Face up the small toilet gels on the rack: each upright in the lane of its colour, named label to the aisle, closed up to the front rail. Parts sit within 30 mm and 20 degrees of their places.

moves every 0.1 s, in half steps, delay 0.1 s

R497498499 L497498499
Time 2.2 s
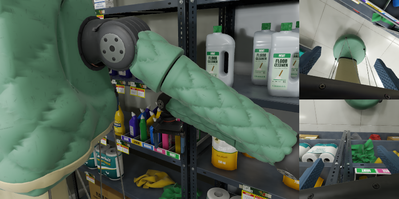C517 R515631491500600500409500542110e590585391 L441599543500600500591500458110e327566590

E508499
E529495
E560490
E593485
E622480
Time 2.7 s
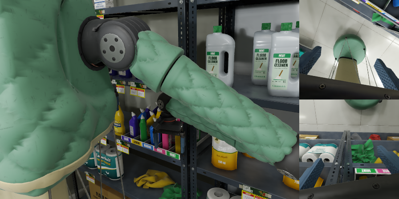C517 R515631491500600500409500542110e590585391 L441599543500600500591500458110e327566590

E642477
E652475
E651475
E639477
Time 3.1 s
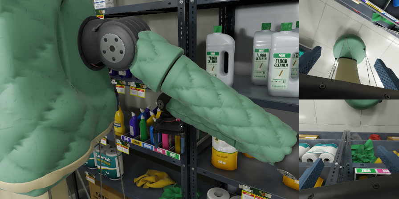C517 R515631491500600500409500542110e590585391 L441599543500600500591500458110e327566590

E616481
E584486
E549492
hold
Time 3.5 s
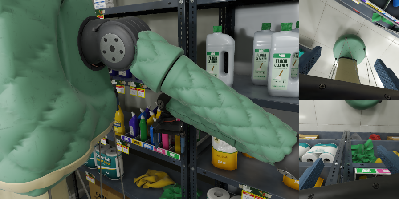C517 R515631491500600500409500542110e590585391 L441599543500600500591500458110e327566590

hold
hold
hold
hold
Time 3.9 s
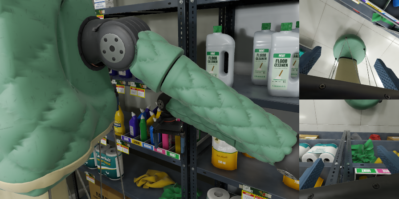C517 R515631491500600500409500542110e590585391 L441599543500600500591500458110e327566590

hold
E498499
E484498
E457495
E424492
E393489
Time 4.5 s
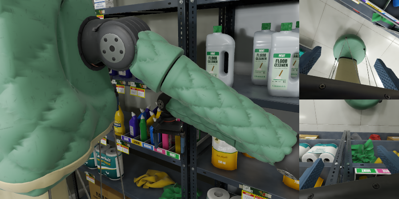C517 R515631491500600500409500542110e590585391 L441599543500600500591500458110e327566590

E368487
E351486
E345485
E351485
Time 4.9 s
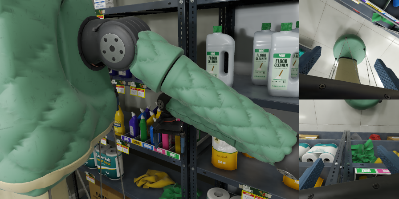C517 R515631491500600500409500542110e590585391 L441599543500600500591500458110e327566590

E367487
E392489
E426493
hold
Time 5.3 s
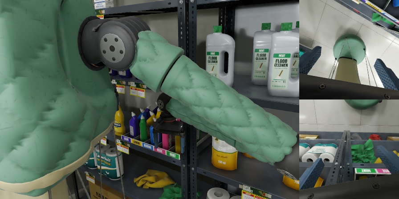C517 R515631491500600500409500542110e590585391 L441599543500600500591500458110e327566590

hold
hold
hold
hold
hold
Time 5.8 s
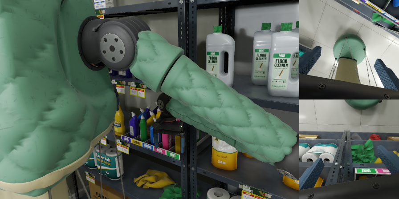C517 R515631491500600500409500542110e590585391 L441599543500600500591500458110e327566590

hold
B498500500
B490499500
B478499501
B467498501
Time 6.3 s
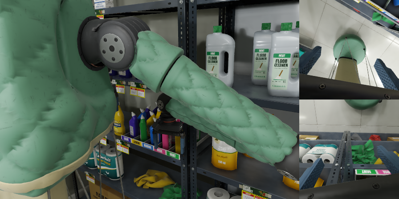C517 R514632489500600499409500542110e590585389 L440599541500600499591500458110e327566588

B457497501
B446496501
B440496502
B436496502
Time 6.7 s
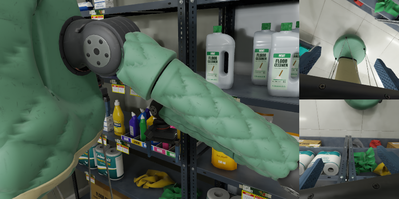C517 R506631470500600500409500542110e584585373 L432598521500600500591500458110e320566572

B433496502
B434496502
B437496502
B443497502
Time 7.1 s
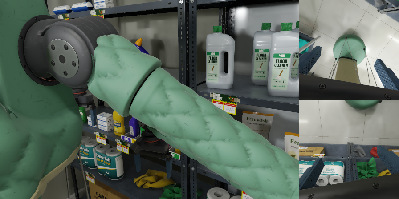C517 R496631444500600500409500541110e574585349 L421599495500600500591500459110e309566545

B450497501
B457497501
B470498501
B481499501
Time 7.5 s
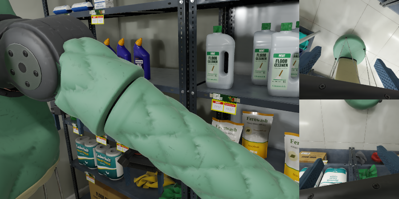C517 R489631427500600500409500541110e566586329 L414598478500600500591500459110e300566524

hold
hold
hold
hold
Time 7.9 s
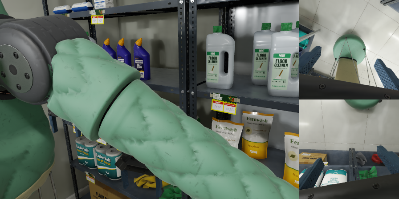C517 R488631424500600500409500541110e564586325 L413599475500600500591500459110e298566519

hold
hold
hold
hold
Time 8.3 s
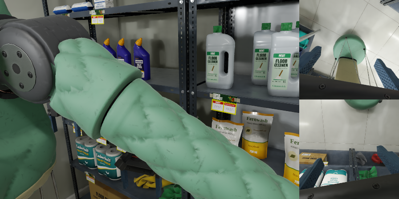C517 R487631423500600500409500541110e565585325 L413598474500600500591500459110e298566520

hold
R493502522506502504460 L498498501
R488508542514504506460
R482512565523504511460
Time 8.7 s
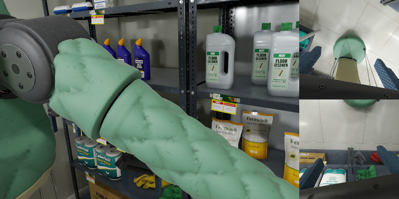C517 R487632427498600503409497542110e564586325 L413599474500600500591500459110e298566520

R478514585530506514460 L496498497
R480510593532506515472
R479506596534506514500
R481502595536506513500
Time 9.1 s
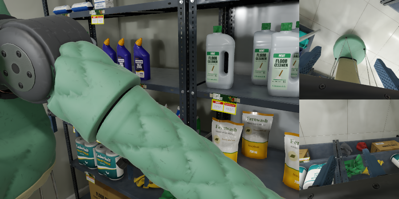C517 R483635442490597521412481543055e560593327 L413598474500600500591500459110e298566520

R484498596537506515500
R484494596537504515500
R484490593536504513500
R487486590536504513500
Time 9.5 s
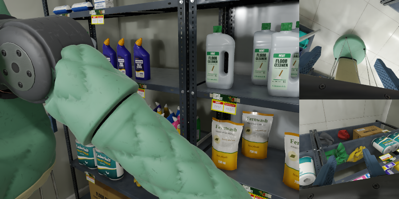C517 R480635465480586547417460538055e553601330 L413599474500600500591500459110e298566520

R488482587536504513500
R489478584536504513500
R491476581536504513500
R492472578538502512500
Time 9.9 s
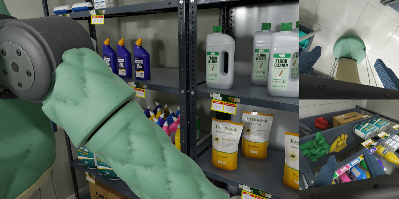C517 R478631483474569568422444528055e546610333 L413599474500600500591500459110e298566520

R493470575538502512500
R495466570538502512500e470530524
R495466565537502511500e471526526
R495464561537502511500e471526526
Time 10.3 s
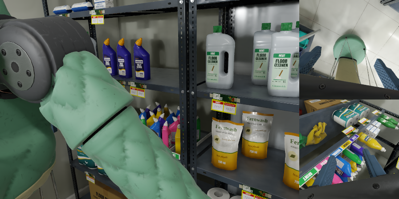C517 R477626499470546583428431512055e539616336 L413599474500600500591500459110e298566520

R495462556537502511500
R497462551537502511500
R499460547537502511500 L502496499
R501460542537502511500 L516496505504504494500
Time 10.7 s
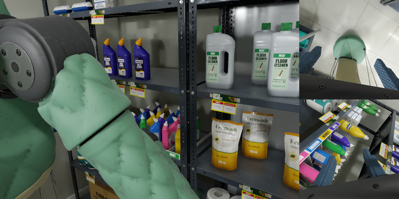C517 R476619510468524592433426496055e532622341 L413599474500600500591500459110e298566520

R499460538537502511500 L537494511507506487500
R500462531537500511500 L559488519512510480500
R500462527537500511500 L576484526516512474500
R502462521537500511500 L583478532519514470500
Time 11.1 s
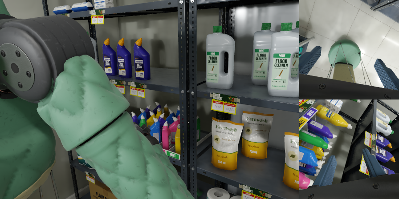C517 R476611520468493595440425474055e528625346 L422597477511599506589493454110e302567521

R500462518537502511500 L586474533520514469500
R501464511536502509500 L582470533521512471500
R499466507536500509500 L581464535521512471500e530496511
R501468502536500509500 L578460539523510470500e526492511
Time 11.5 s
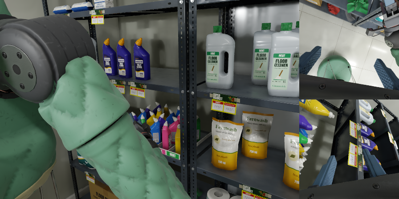C517 R476603524471466589445430455055e526627352 L440592485532593518581483444110e309568523

R501470497536502509500 L574458541524508472500e522494509
R501474493536502509500 L569456543525508474500e519496506
R501476488536500509500 L566452550527506473500e514494506
R499480485537500511500 L560450557528504475500
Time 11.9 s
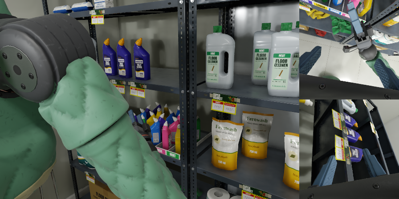C517 R477598523474442577448441438055e522628357 L456583495551581530573478436110e315566525

R500482482535502511500 L550450564528502477500
R500486478537502511500 L540454579531500477500
R501490475536502509500 L525466588531496482500e487492500
R499496471536502509500 L507484597530492489500e475490499
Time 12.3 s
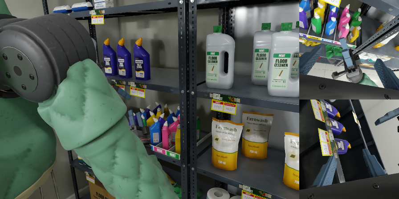C517 R477595520480422559452455425055e516631363 L466574510563564545569481431110e316565526

R499500467537504511500 L488502600527490495500e466492495
R499502462537504511500 L470528591521490501500e455500487
R498506461535504511500 L457548580515490503500e451506482
R495510460535504511500 L452562565508492507500e452510480
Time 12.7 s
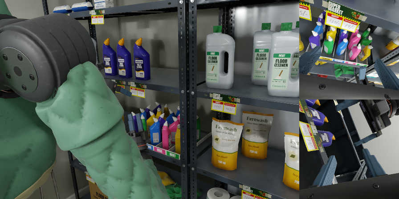C517 R477596513487408537453473416055e509635368 L463577531561553559573491433110e309563525

R496516457535504511500 L450570552505492509500e454508481
R495520455537504511500 L448580540503494510500e456510480
R495524455535504511500 L452582529500496509500e461512480
R497520463528504511500 L462566517497498508500e471510483
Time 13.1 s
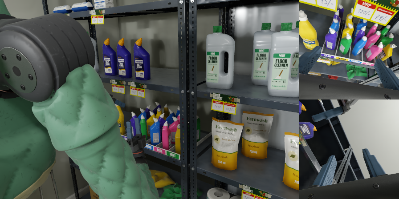C517 R476600504495401513451491413055e500638372 L452593542554555564577498436110e299565520

R497514472520504508500 L472546507498498505500e483506488
R500508482511502504500 L487522500
hold
L503498496
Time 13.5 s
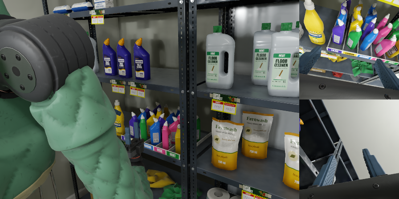C517 R475603499500400501450499413055e494639375 L447602544552557564578499437110e293567517

hold
hold
hold
L500494496
R500494496 L501494493
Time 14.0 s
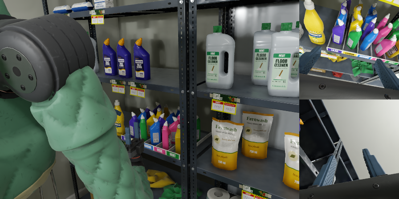C517 R475603499500400501450499413055e494639375 L447603544552557564578499437110e293567517

L502494495
hold
hold
hold
Le505510497
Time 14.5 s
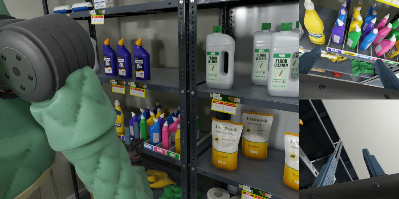C517 R475603499500400501450499413055e494639375 L447602543552557564578499437110e293567517

Le503532485
Le504552473
Le506558468
Le509562464
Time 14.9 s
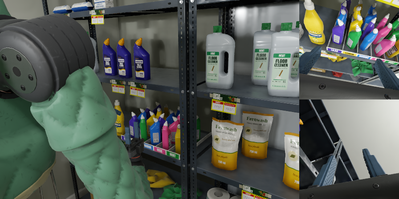C517 R475603499500400501450499413055e494639375 L447602544552557563578499437110e293572514

Le511562463
L503498496e512562462
Le514562461
Le517562458
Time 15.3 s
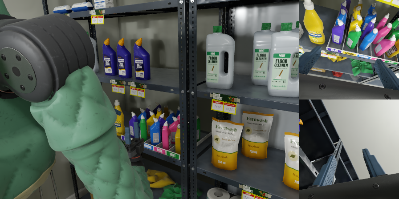C517 R475603499500400501450499413055e494639375 L447602543552557563578499437110e294585506

Le519562457
Le522560455
Le525562452
L501496497e528562450
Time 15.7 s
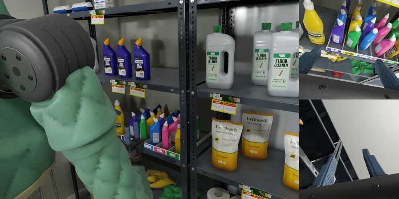C517 R475603499500400501450499413055e494639375 L447602543552557563578499437110e297598497

Le533562450
Le535560449
Le538556447
Le542556445
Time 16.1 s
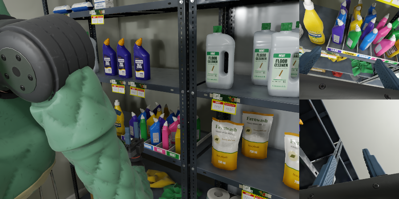C517 R475603499500400501450499413055e494639375 L447602543552557563578499437110e302611485

Le545556443
Le549554442
Le552550440
Le558550437
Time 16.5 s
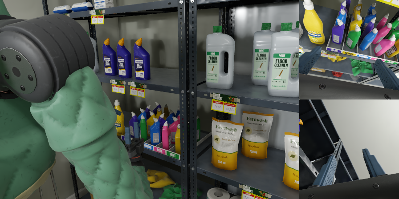C517 R475603499500400501450499413055e494639375 L447602543552557563578499437110e310623473

Le560544441
Le561542440
Le566538440
Le570536435
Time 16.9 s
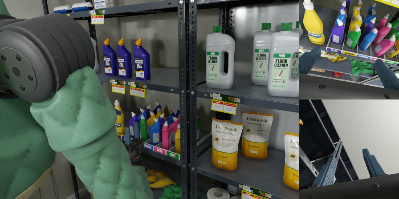C517 R475603499500400501450499413055e494639375 L447602543552557563577499437110e321633459

Le574532438
Le575528440
Le578524438
Le579518440
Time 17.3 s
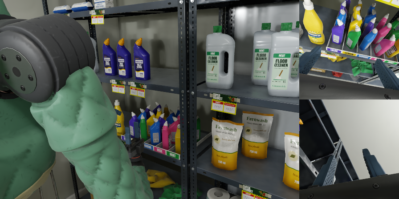C517 R475603499500400501450499413055e494639375 L447602543552557563577499437110e335640445

Le561512458
hold
hold
hold
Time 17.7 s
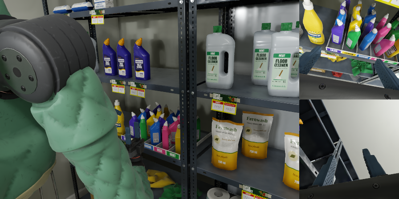C517 R476603499500400501450499413055e494639375 L447602543552557563578499437110e346643435

L497500499
R498504496e498506510 L497506499e504506504
R498516496e498518510 L498516496e507516505
R499528498e498530510 L500526496e505530506
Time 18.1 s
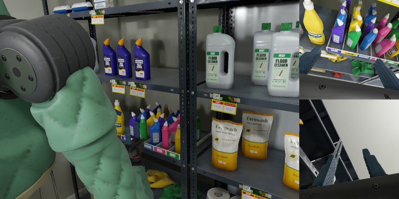C517 R475603499500400501450499413055e494640375 L447603543552557564578500437110e346643435

R500536500e496538511 L499534498e504536507
R499546498e496542511 L499546498e502542504
R499550498e496542511 L499552498e501544502
R499548498e498542510 L499550498e501542502
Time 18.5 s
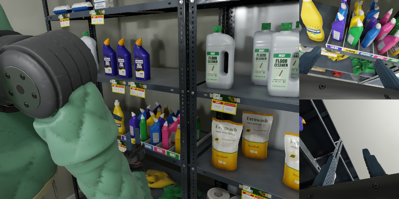C517 R476612499500400501450499413055e494647375 L447611543552557564578500437110e346651434

R499542498e498540510 L499540498e503540505
R498538496e497542508 L499536498e504540507
R498536496e497542508 L499536498e506540508
R499538498e498540510 L499538498e505540506
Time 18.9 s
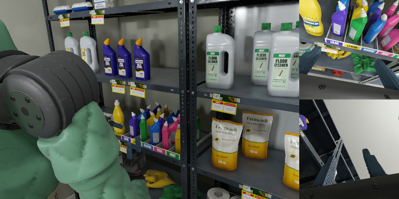C517 R476622499500400501450499413055e494657375 L447621543552557564578500437110e346660434

R499540498e500540509 L499540498e504540507
R499540498e500540509 L497540499e503540505
R499536498e500540509 L497536499e504540507
R499538498e498542510 L498538496e505542506
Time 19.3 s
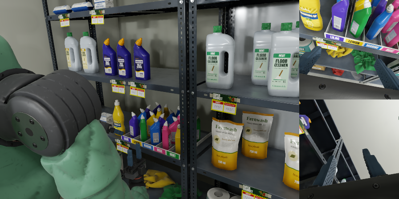C517 R476631499500400501450499413055e494665375 L447630543552557564578500437110e346669434

R499538498e498542510 L499538498e504540507
R499540498e497542508 L499540498e504542507
R499538498e497540508 L499538498e504540507
R499540498e497542508 L499540498e504542504
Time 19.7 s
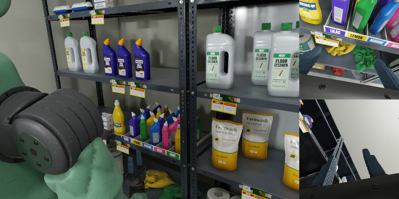C517 R476639499500400501450499413055e494675375 L447639543552557564578500437110e346678434

R499538498e500540509 L499538498e505540506
R499538498e500540509 L499540498e503540505
R499538498e497540508 L499538498e503540505
R499534498e499542507 L499534498e506540508
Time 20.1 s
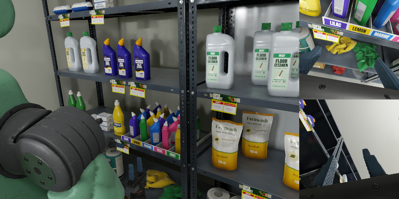C517 R476649499500400501450499413055e494684375 L447648543552557564578500437110e346687434

R499524498e501538506 L499524498e508538512
R499512498e501524506 L499510498e507522510
hold
hold
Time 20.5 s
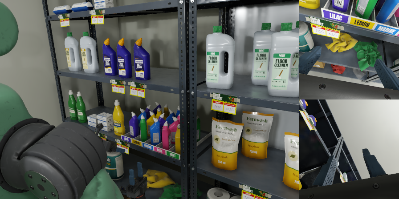C517 R476654499500400501450499413055e494691375 L447654543552557564578499437110e347695435

hold
hold
hold
R511500512502500499500 L514494497499500503460
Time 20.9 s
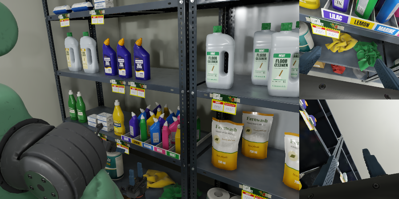C517 R476654499500400501450499413055e494691375 L447654543552557564578500437110e347695435

R524504530 L533488494499500503460
R541508551503500501500 L556482492499500503460
R550510560 L572478491497500504474
R544506556 L588472487496500504500
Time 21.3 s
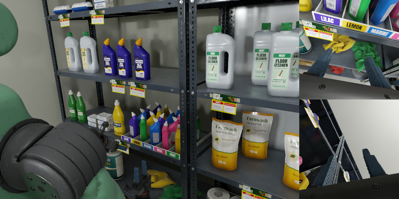C517 R482656507500400499450501413055e495690382 L456651542551559563578500437060e353694437

R532504540 L597470487495500503500
R516500519 L602468484495500503500
L603466486496500504500
L601468487496500504500
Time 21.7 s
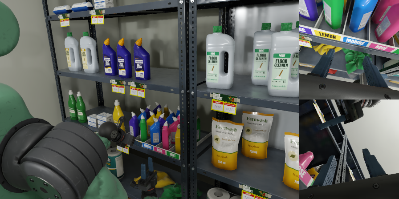C517 R488657514500400499450501413055e496687391 L477646540549563561578500437059e372690442

L601468487495500503500
R497498499 L590472488496500502500e558462552
L579476492496500502500e538464562
L556482496e534470541
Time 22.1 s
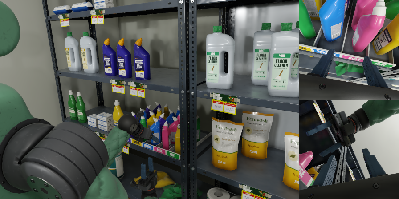C517 R488657514501400499450501413055e496687391 L498640538547566559578501437059e389683449

L542484494498500501500
L520490495
hold
hold
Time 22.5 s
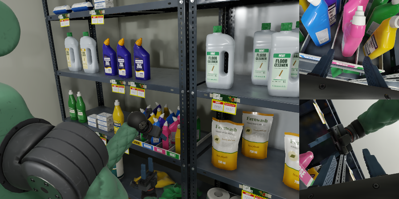C517 R488657514500400499450501413055e496687391 L506638537546567558578501438059e395678454

hold
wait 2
R497498499
L496498500
hold
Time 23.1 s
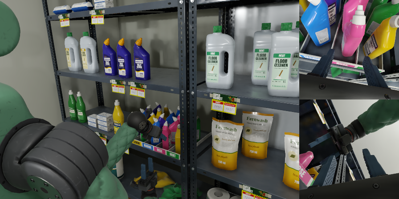C517 R488658514500400499450500413055e496687391 L506638537546567558578500437059e395678454

L496496500
hold
hold
L513498516501500497500
L530498532504500496500
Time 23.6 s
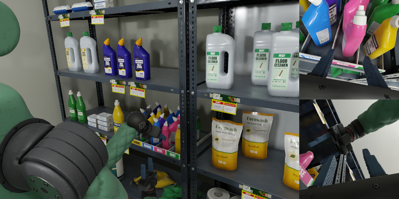C517 R488658514500400499450501413055e496687391 L506638537546567558578500438059e395678454

L540500547508500494500
L543500554510500493500
L537500551508500494500
L532500545506502495500
